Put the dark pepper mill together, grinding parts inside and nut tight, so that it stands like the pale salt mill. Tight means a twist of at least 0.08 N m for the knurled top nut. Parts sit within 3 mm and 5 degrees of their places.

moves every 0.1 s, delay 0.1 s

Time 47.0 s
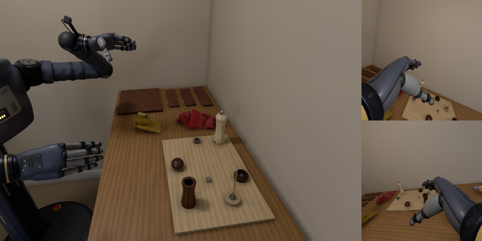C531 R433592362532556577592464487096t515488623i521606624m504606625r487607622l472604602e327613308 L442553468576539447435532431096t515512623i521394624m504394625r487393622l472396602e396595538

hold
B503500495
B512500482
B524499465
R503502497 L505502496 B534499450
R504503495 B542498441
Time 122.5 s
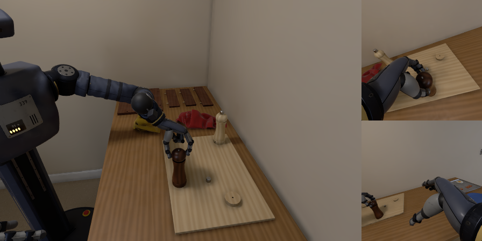C531 R430591308558556560581464455096t515488623i521606624m504606625r487607622l472604602e312613295 L497629405510594468404501472050t515488625i524424626m507424625r490459562l479460557e453612489

Lm500502500
L499502501
L499503501
hold
L500501500
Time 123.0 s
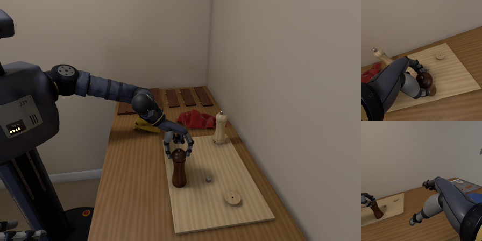C531 R430591308558556560581464455096t515488623i521606624m504606625r487607622l472604602e312613295 L497630406510594468404501472050t515488625i524424626m507424626r490460563l479460557e453612489

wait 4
Lt500498500i500501500m500501500
Lt500499500i499500500m500501500
Lt500502500i500498500m500498500
Lt500503500i500497500m500497500
Lt500504500i500496500m500496500
Lt500508500i500490500m500490500r500500501l500500501
Lt500506500i500489500m500490500r500500502l500500502
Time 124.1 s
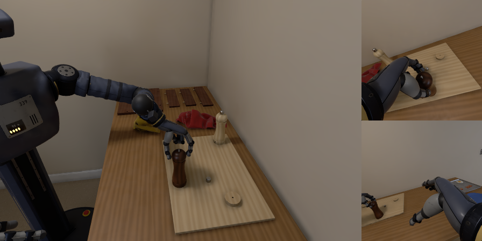C531 R430591308558556560581464455096t515488623i521606624m504606625r487607622l472604602e312613295 L497630406510594468404501472060t515493625i524418626m507418626r490460563l479460557e453613489

Lt500503500i500492500
Lm500497499r500500502
Ll500501501
L499493503
L498482507
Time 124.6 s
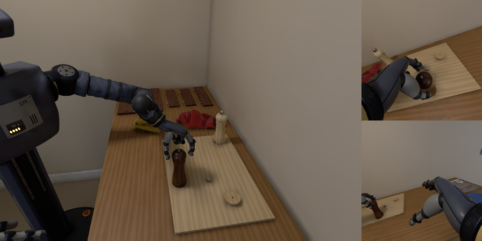C531 R430591308558556560581464455096t515488623i521606624m504606625r487607622l472604602e312613295 L497630406510594468404501472071t515496625i524411626m507411625r490460565l479461559e453613489

L501477512501504499500
L505480516503510499500
L512487516504515499500
L518494511504517499500
L522499506504518498500
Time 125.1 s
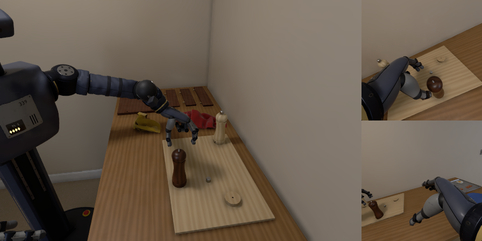C531 R430591308558556560581464455096t515488623i521606624m504606625r487607622l472604602e312613295 L500621413507595471401503488071t515496625i524411626m507411625r490460566l478461559e452608495

L523500502504518498500
L524501500504518498500
L523503499504518498500
L521506498504518498500
L518508497504518497500
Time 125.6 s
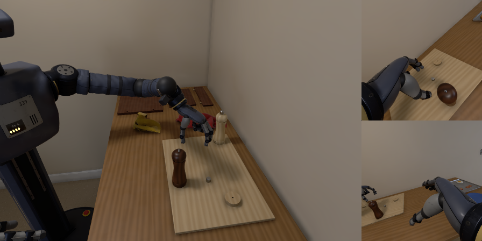C531 R430591308558556560581464455096t515488623i521606624m504606625r487607622l472604602e312613295 L513622414500597477403506523071t515496625i524411626m507411625r490460566l478461559e452605497

L515512496505518497500
L513515496505518498500e503498494
L511517496504518498500
L510517496504518498500
L509519495504518498500
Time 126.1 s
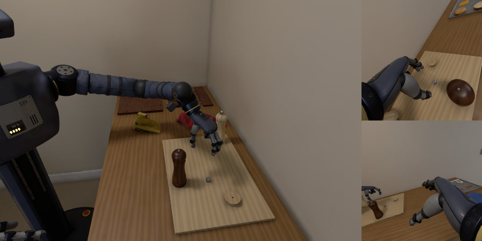C531 R430591308558556560581464455096t515488623i521606624m504606625r487607622l472604602e312613295 L520629412498599486417506555071t515496625i524411626m507411625r490460566l478461559e454605494

L509520494504518497500
L507522494505518497500
L506523494505518498500
L505525495504518498500
L505527495504517498500
